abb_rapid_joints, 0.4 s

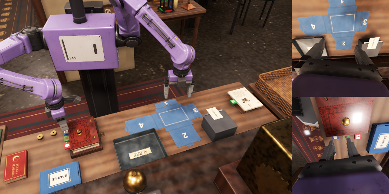R joints 97 33 82 106 63 102 -70, 456 -75 117, 0 0 -100, 94 35 0, 40. L joints 155 -11 -41 116 47 -65 -37, 392 437 202, 0 0 -100, 0 100 0, 94. Torso joints 709. Base. Camera 1093 243 869, -72 5 -69, 7 100 0
T_ROB_R: MoveAbsJ [97.3,33.5,81.7,106.3,63.0,102.0,-70.0], vmax, fine, tool0;
T_ROB_R: g_MoveTo 40.0;
T_ROB_L: MoveAbsJ [155.3,-11.0,-41.3,116.0,47.1,-64.5,-36.8], vmax, fine, tool0;
T_ROB_L: g_MoveTo 94.0;
Set_torso [708.6];
Set_base [0.0,0.0,0.0];

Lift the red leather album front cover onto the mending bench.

T_ROB_R: MoveAbsJ [95.7,23.0,83.3,98.2,63.0,101.9,-62.2], vmax, fine, tool0;
T_ROB_L: MoveAbsJ [155.4,-11.0,-41.3,116.1,47.1,-64.5,-36.8], vmax, fine, tool0;
Set_base [-0.1,0.0,0.0];
